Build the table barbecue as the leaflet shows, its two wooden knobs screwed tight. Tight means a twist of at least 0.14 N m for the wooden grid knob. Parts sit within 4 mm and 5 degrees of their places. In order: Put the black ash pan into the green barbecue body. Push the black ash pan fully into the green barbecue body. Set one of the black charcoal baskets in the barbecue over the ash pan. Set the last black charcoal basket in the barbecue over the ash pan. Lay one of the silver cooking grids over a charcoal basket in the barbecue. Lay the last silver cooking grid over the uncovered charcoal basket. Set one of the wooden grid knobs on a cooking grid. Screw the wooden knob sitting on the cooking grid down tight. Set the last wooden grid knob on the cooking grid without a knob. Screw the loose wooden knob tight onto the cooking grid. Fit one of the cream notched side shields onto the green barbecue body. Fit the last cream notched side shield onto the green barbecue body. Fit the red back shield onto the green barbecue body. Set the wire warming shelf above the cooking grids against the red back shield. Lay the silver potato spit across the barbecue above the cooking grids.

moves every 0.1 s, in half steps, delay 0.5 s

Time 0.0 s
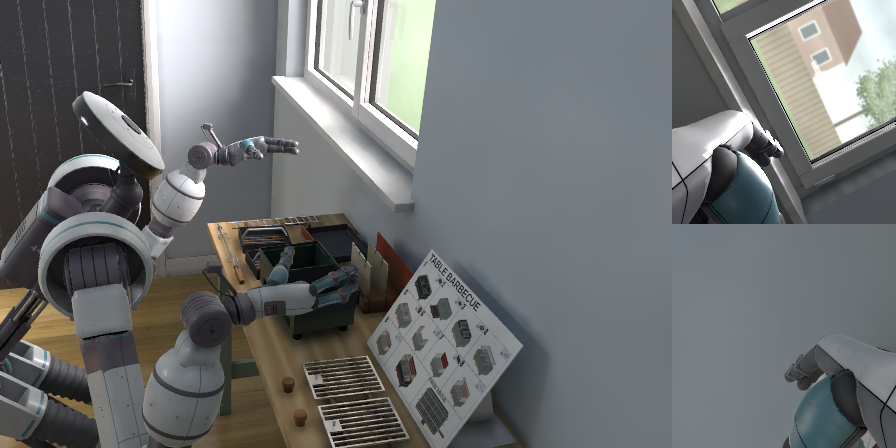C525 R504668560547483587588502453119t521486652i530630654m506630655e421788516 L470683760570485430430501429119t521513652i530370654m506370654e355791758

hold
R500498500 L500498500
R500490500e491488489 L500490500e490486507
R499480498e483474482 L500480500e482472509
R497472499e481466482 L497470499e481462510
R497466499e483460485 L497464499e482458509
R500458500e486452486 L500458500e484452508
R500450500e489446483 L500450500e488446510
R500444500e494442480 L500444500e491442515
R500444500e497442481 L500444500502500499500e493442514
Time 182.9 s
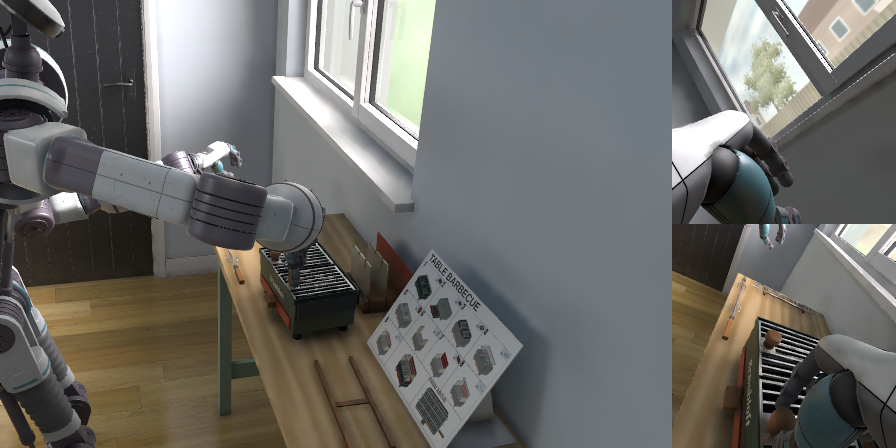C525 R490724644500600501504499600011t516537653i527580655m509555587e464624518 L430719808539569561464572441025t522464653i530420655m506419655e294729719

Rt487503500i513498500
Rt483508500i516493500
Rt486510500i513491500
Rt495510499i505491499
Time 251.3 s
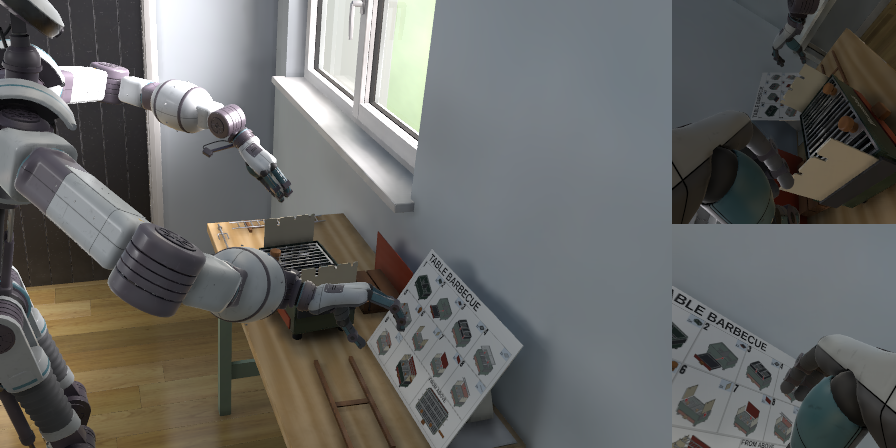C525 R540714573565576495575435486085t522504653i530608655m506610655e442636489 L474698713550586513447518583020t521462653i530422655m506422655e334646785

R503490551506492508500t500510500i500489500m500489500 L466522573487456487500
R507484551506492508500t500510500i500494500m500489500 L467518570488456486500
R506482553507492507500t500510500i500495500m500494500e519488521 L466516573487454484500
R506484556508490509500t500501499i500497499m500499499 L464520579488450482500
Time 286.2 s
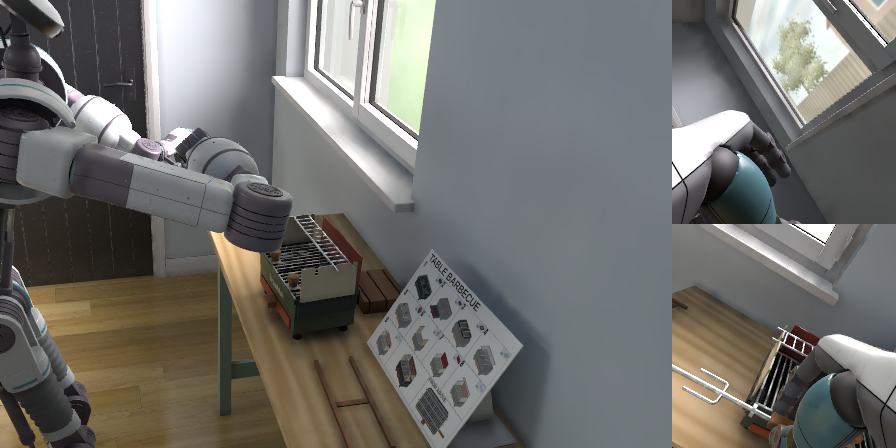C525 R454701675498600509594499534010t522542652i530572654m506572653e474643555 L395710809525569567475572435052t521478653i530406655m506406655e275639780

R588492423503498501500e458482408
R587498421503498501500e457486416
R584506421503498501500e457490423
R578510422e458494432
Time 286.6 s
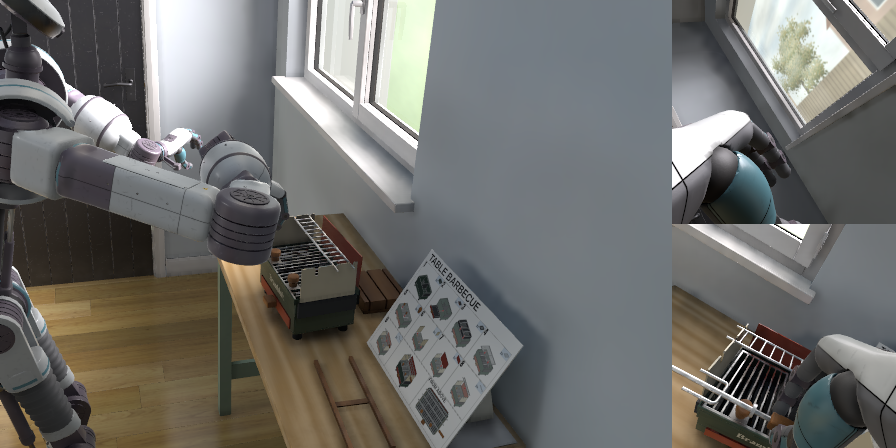C525 R471697659498599510593499536010t522542652i530572654m506572653e469637531 L395710809525569567475572435052t521478653i530406655m506406655e275639780

R570516425e461496442
R556522436502498499500e467498454
R544522447
R530518461i499481493m500493498
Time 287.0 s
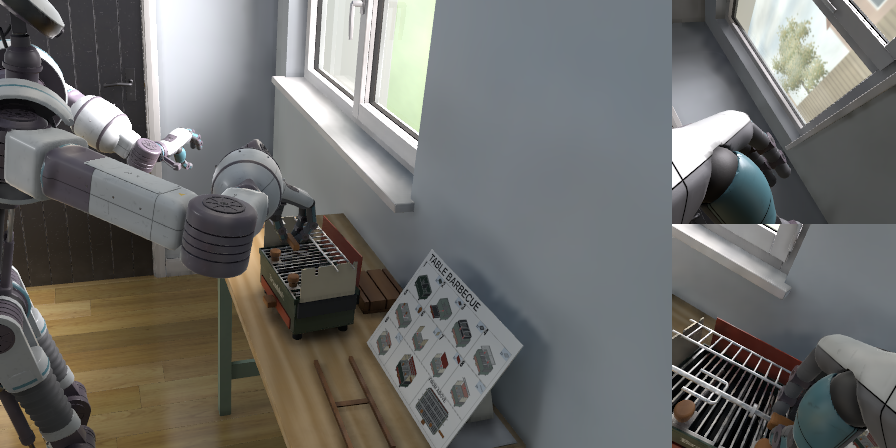C525 R487695645497599511593498537010t522542652i530572654m506572653e460633512 L395710809525569567475572435052t521478653i530406655m506406655e275639780

R520514472
R510508486
hold
hold
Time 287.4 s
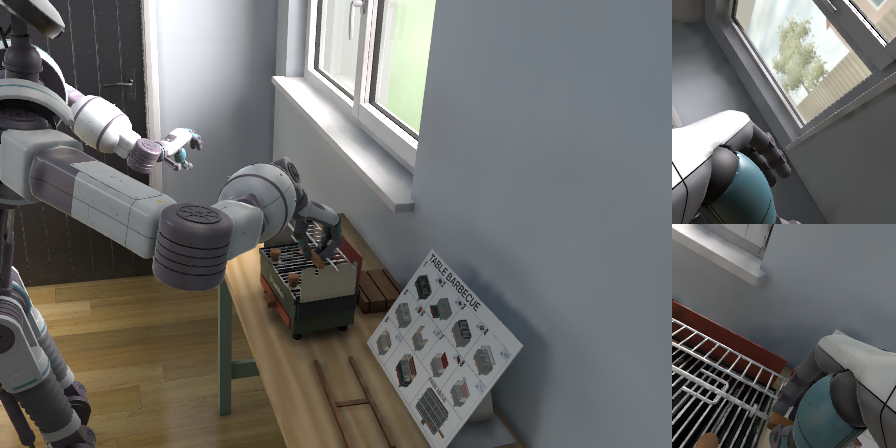C525 R503699628497599512592498538010t522542652i530572654m506572653e453632500 L395710809525569567475572435052t521478653i530406655m506406655e275639780

hold
hold
R500500500503500501500
R499504503504500499500
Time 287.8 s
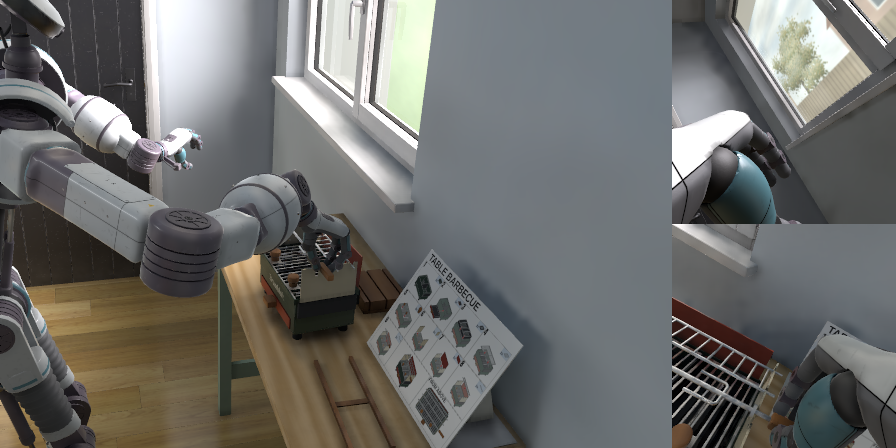C525 R508702622497599512592498539010t521542652i529572655m506572654e450632496 L395710809525569568475572435052t521478653i530406655m506406655e275639780

R498506504505498497500
R496508505
R497510502502498496500
R498512504502500496500
R498512501502500496500
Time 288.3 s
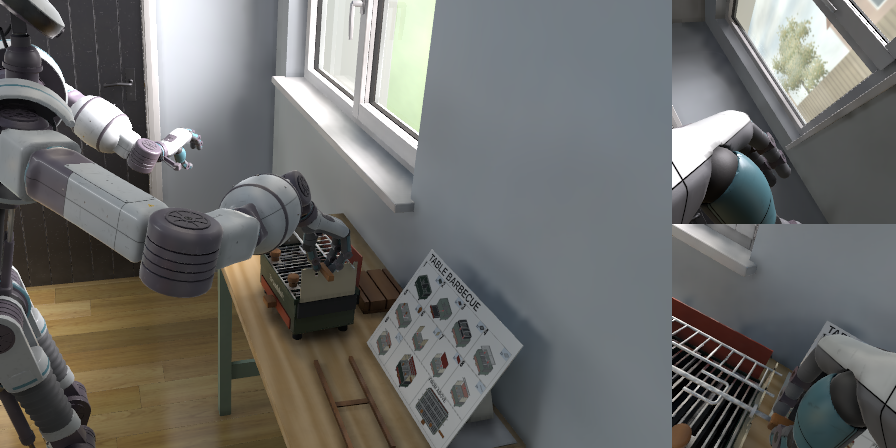C525 R508702622497599512592498539010t521542652i529572655m506572654e449632496 L395710809525569568475572435052t521478653i530406655m506406655e275639780

R498510501501500494500
R499510498
R498512501
R500512500502500499500
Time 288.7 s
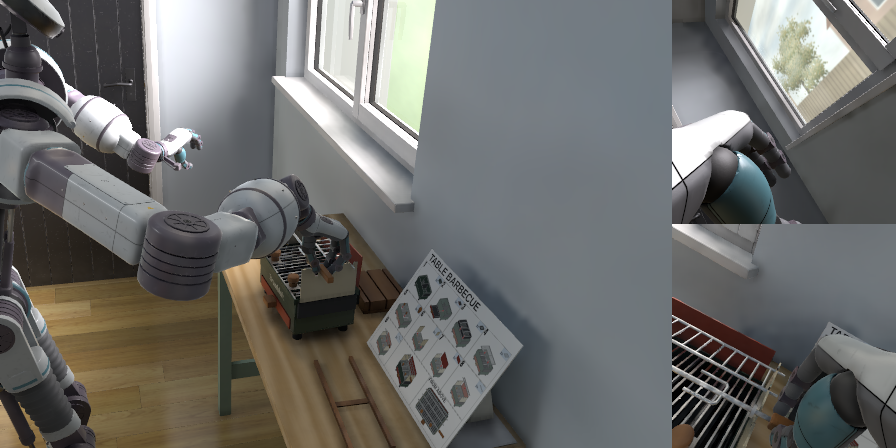C525 R508704623500599514592495540010t521542652i529572655m505572654e449633495 L395710809525569568475572435052t521478653i530406655m506406655e275639780

R500512500
R500512500
R498512501500500500500
R500512500
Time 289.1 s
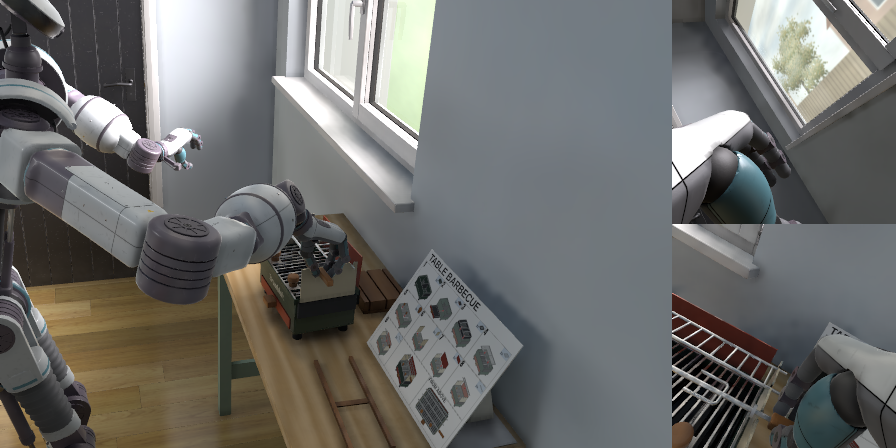C525 R508706623503599514591492540010t521542652i529572655m505572654e449635495 L395710809525569568475572435052t521478653i530406655m506406655e275639780

R500510500
R500510500
hold
hold
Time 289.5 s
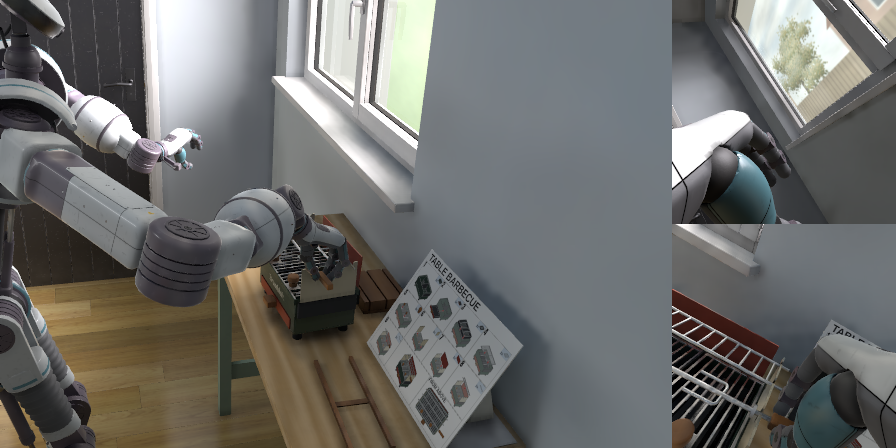C525 R508709623503599515591491540010t521542652i529572655m505572654e449636495 L395710809525569568475572435052t521478653i530406655m506406655e275639780

hold
R500502500500500500500t501513496i501490496m500497498
Rt501500500i500499500m500499500
R500500500t500499500i500501500m500501500
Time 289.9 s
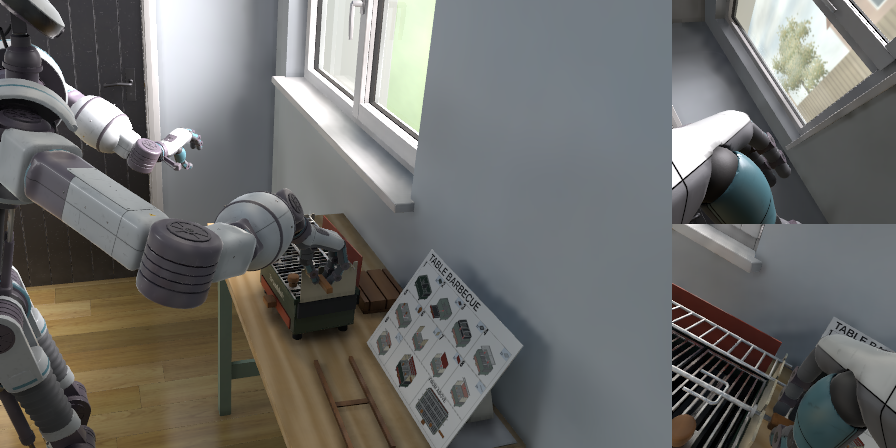C525 R508711623504599514591491540010t521542652i529572655m505572654e449637496 L395710809525569568475572435052t521478653i530406655m506406655e275639780

hold
Rt500500499i500501500m500501500
Rt500499500m500501500
Rt500496500i499505500m500506500
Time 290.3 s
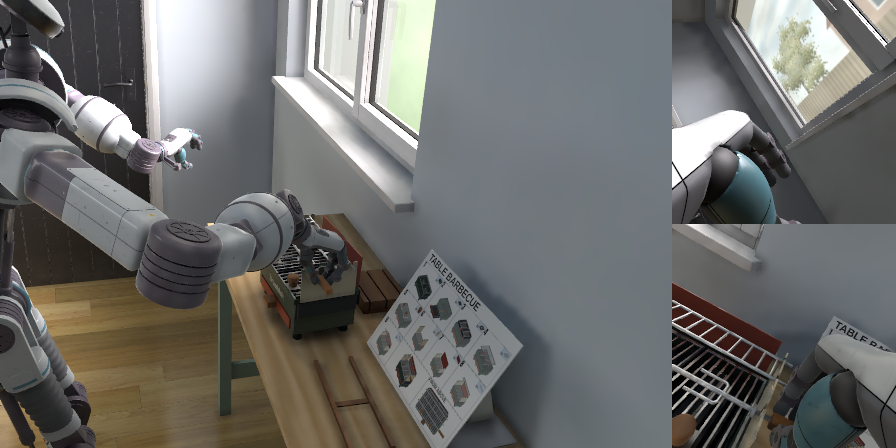C525 R508711623504599514591491540011t521542652i529572655m505573654e449637496 L395710809525569568475572435052t521478653i530406655m506406655e275639780

Rt500492500i500510499m500508500
Rt500494500i501507499m500506500
Rt500498501
Rt500501501i501500500
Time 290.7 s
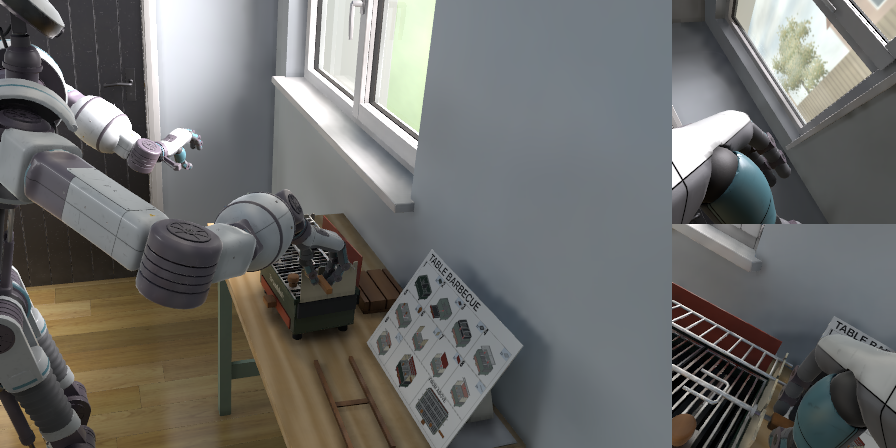C525 R508711623504599514591491540014t521539653i529574655m505574654e449637496 L395710809525569568475572435052t521478653i530406655m506406655e275640780

hold
hold
hold
R500472500e501482497
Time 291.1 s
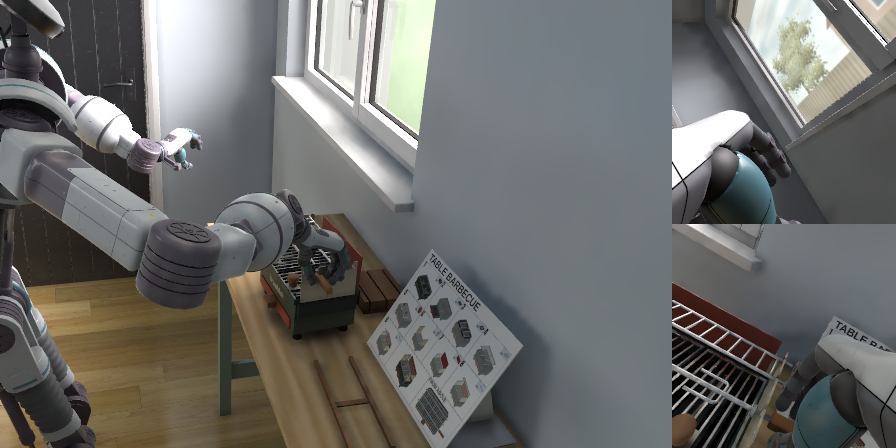C525 R508711623504599515591491540026t521534652i529581655m505581654e449637496 L395710809525569568475572435052t521478653i530406655m506406655e275639780

R498444494
R496432469503498493500
R487446437506496487500
R482464407507496478500
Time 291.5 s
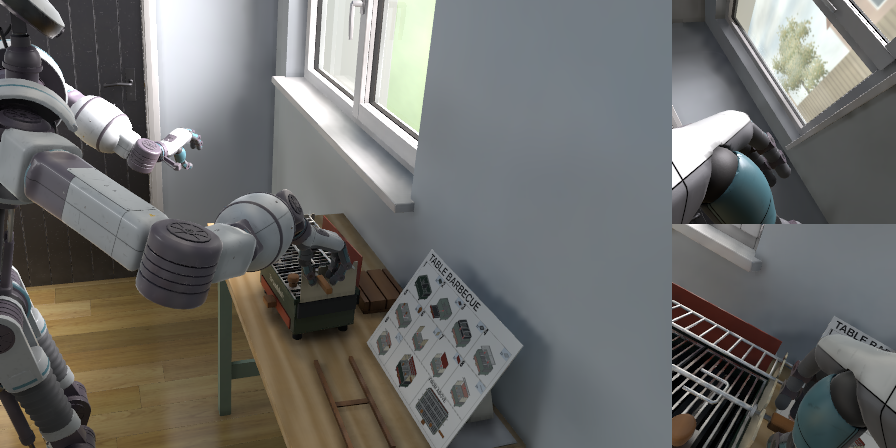C525 R508711623504599515591491540028t521534653i530582654m505582654e449637496 L395710809525569568475572435052t521478653i530406655m506406655e275639780

R479482392511494473500
R479494385513494470500
R478496387512492468500
R479496399511492469500
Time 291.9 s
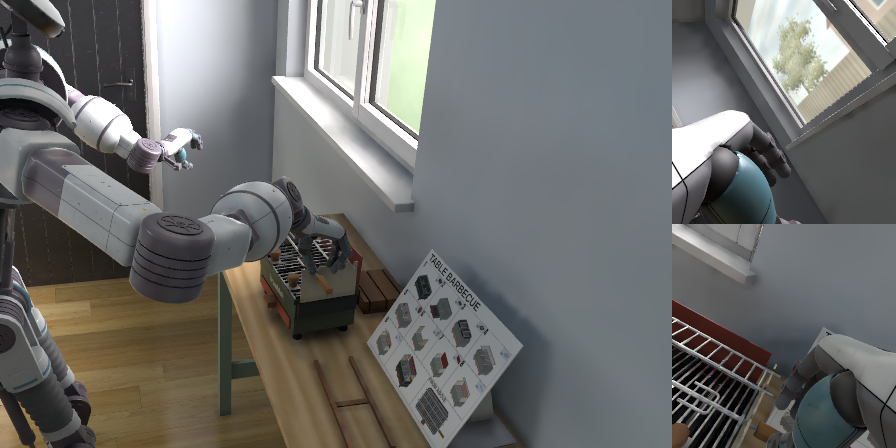C525 R507701619506599516591488540028t521534653i530582654m505582654e447633493 L396711810525569567475572435052t521478653i530406655m506406655e275639780

R480498408510494472500
R483500416510494475500
R484500422509494477500e416484464
R486500425508494480500e420494469
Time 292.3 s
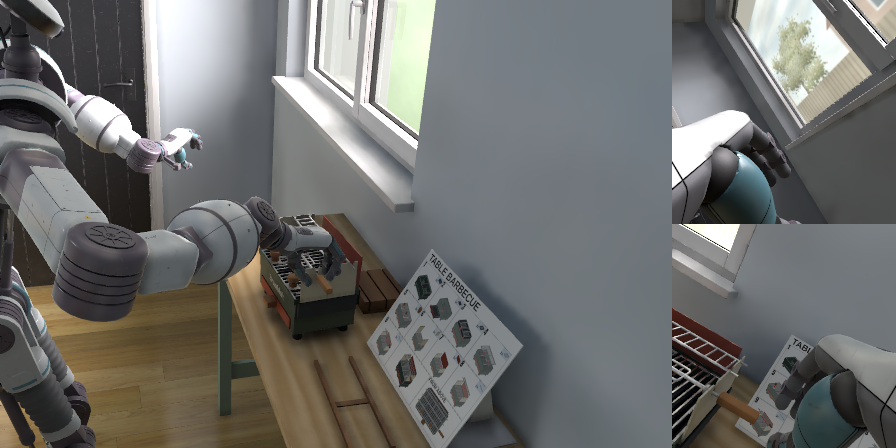C525 R504697597525594523585467542028t521534653i530582654m505582654e425629473 L395710809525569567475572435052t521478653i530406655m506406655e275639780

R486498425508494480500e419500472
R485496423507496481500e420506476
R486500432505496485500
R490500442505496489500
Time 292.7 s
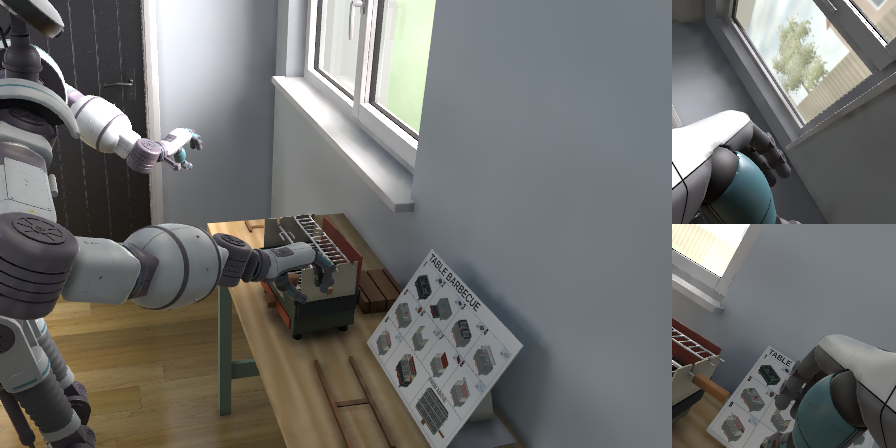C525 R501695581541586530575450543028t521534653i530582654m505582654e404622461 L395710809525569567475572435052t521478653i530406655m506406655e275639780

R495498460504498492500
R498500479
hold
hold
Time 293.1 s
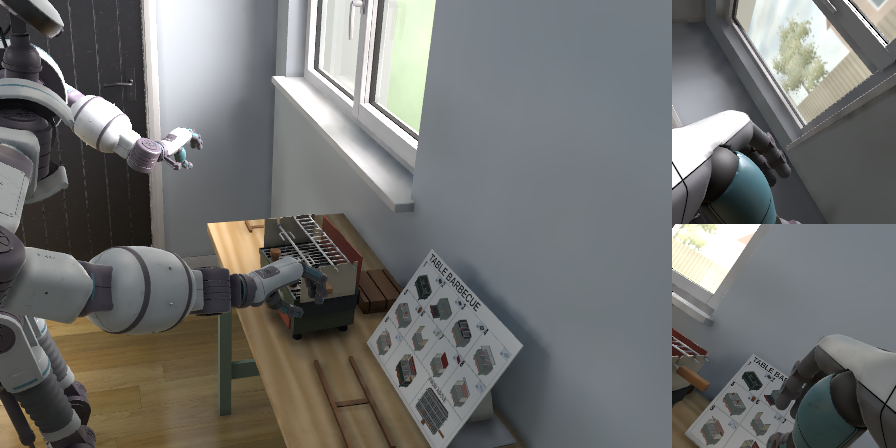C525 R498695564552577537565436542028t521534653i530582654m505582654e388622456 L395710809525569567475572435052t521478653i530406655m506406655e275639780

hold
hold
hold
hold
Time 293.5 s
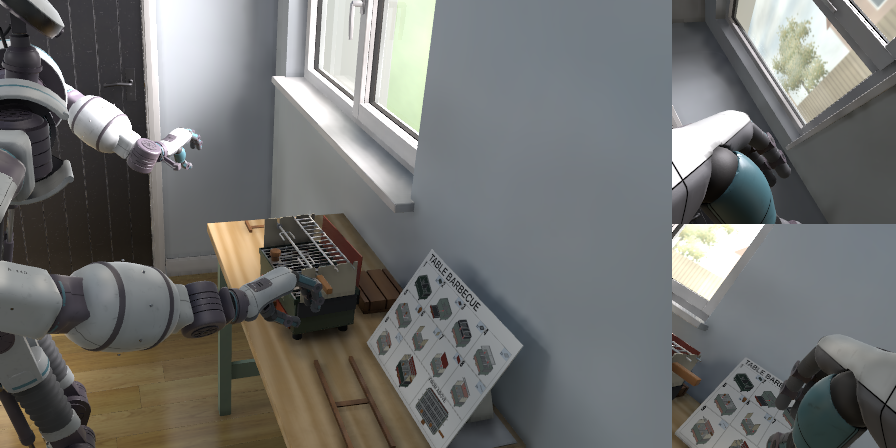C525 R497694557555574539561433541028t521534653i530582654m505582654e377626453 L395710809525569568475572435052t521478653i530406655m506406655e275639780

hold
hold
hold
hold
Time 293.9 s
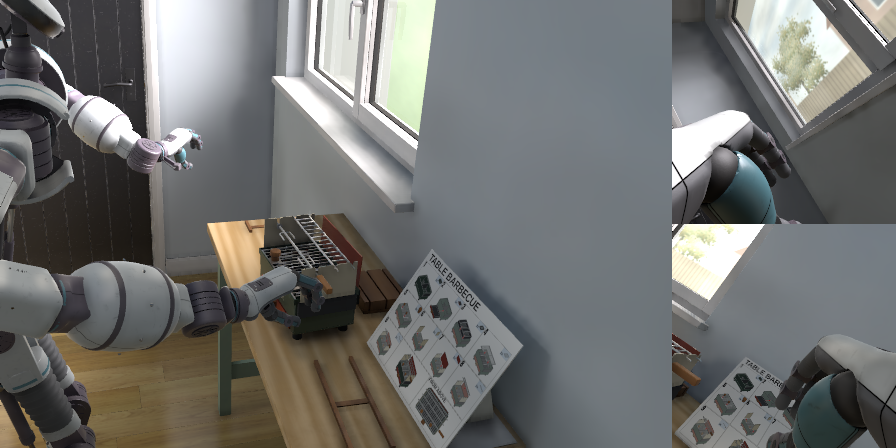C525 R497694558555574539561433541028t521534653i530582654m505582654e377625453 L395710809525569568475572435052t521478653i530406655m506406655e275640780

hold
hold
hold
hold
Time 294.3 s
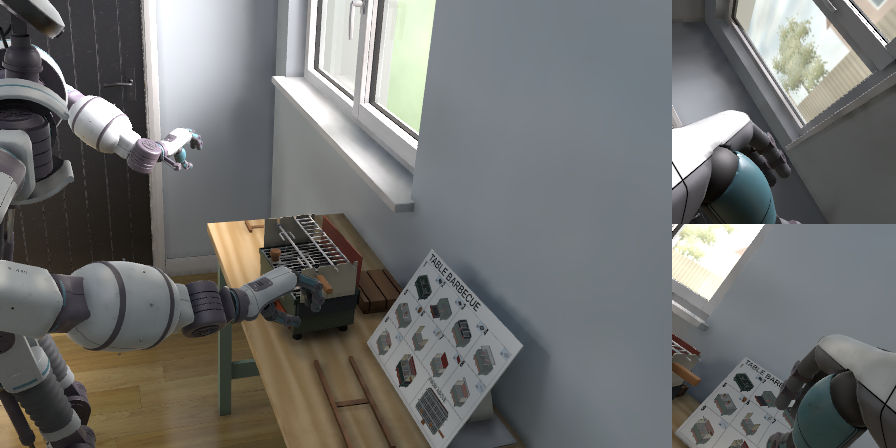C525 R497694558555574539561433541028t521534653i530582654m505582654e377625453 L395710809525569568475572435052t521478653i530406655m506406655e275640780

done
